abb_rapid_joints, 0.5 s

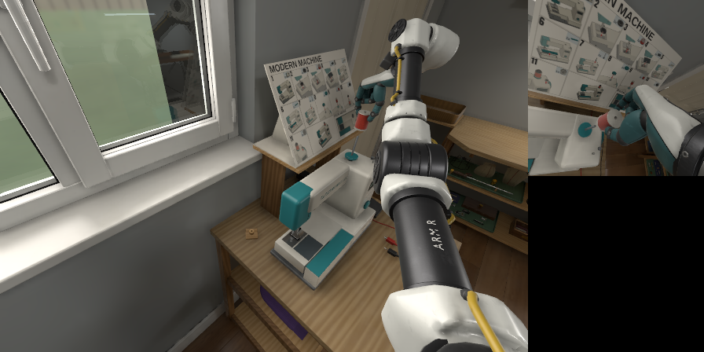R joints 85 51 46 32 -97 -28, 496 -676 1145, 3 0 -100, 99 -13 3, 20, tips 16 22 125, 15 69 126, 6 45 63, -10 43 56, -22 42 51. Torso joints 302. Base. Head -33 34. Camera 101 -54 1415, 66 -45 -61, -54 -84 3
MoveAbsJ [84.9,51.1,45.9,31.6,-96.7,-28.0], vmax, fine, tool0;
g_MoveTo 20.0;
Set_thumb [15.6,21.9,124.5];
Set_index [14.8,69.2,125.7];
Set_middle [6.4,44.7,62.7];
Set_ring [-9.9,42.9,56.2];
Set_little [-21.9,42.1,51.1];
Set_torso [301.8];
Set_base [0.0,0.0,0.0];
Set_head [-32.9,34.0];

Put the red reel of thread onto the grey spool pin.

MoveAbsJ [71.2,55.7,61.0,42.4,-98.0,-19.5], vmax, fine, tool0;
g_MoveTo 4.7;
Set_thumb [16.6,33.9,122.4];
Set_index [16.4,57.2,123.1];
Set_middle [6.4,44.7,62.6];
Set_ring [-10.0,43.2,56.1];
Set_little [-21.6,42.1,51.1];
Set_head [-32.7,34.0];
